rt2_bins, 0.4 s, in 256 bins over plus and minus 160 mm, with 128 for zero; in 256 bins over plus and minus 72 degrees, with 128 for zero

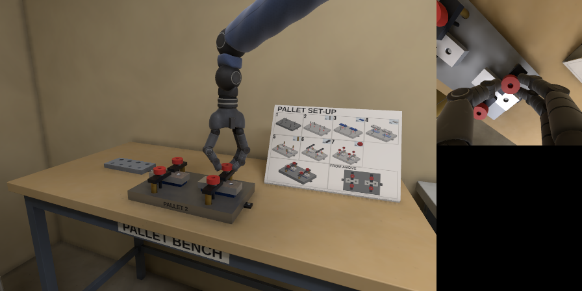R 606 -489 964, -1 0 -100, 41 -91 -1, 29, tips 0 -26 176, 15 26 178, -15 25 178. Base. Camera -187 -543 1239, 96 10 -26, 10 -99 1

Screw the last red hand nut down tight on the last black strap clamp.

0 129 128 128 128 128 68 233 128 131 127 128 125 127 128 125 127 128 128 128
